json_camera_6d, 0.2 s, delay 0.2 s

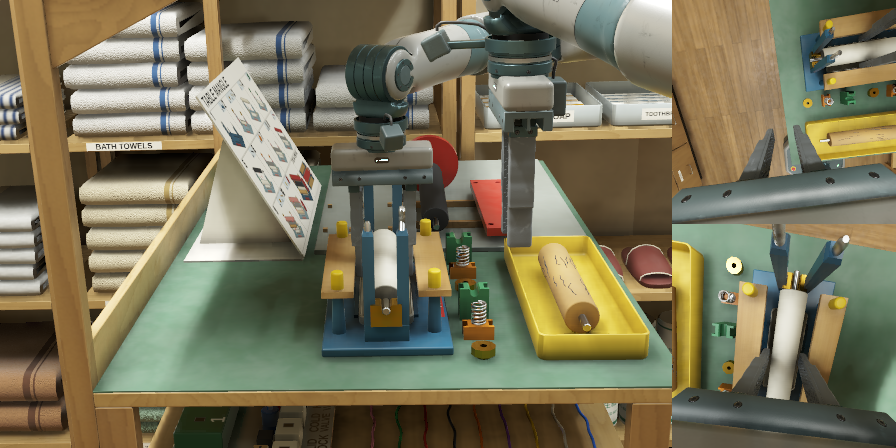R 65 56 1252, 4 95 31, -100 3 5, 52. L 191 5 990, 4 95 31, 4 -31 95, 35. Base. Camera 504, -4 -95 -31
{"right": {"position": [0.065, 0.056, 1.252], "rotation": [-0.037, 0.307, -0.951, -0.999, 0.025, 0.047], "gripper": 0.052}, "left": {"position": [0.191, 0.005, 0.990], "rotation": [-0.998, 0.025, 0.049, 0.039, -0.308, 0.951], "gripper": 0.035}, "base": [0.000, 0.000, 0.000]}

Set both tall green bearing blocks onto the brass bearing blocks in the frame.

{"right": {"position": [0.062, -0.014, 1.230], "rotation": [-0.037, 0.306, -0.951, -0.999, 0.024, 0.047], "gripper": 0.052}, "left": {"position": [0.191, 0.005, 0.990], "rotation": [-0.999, 0.024, 0.049, 0.039, -0.307, 0.951], "gripper": 0.035}, "base": [0.000, 0.000, 0.000]}
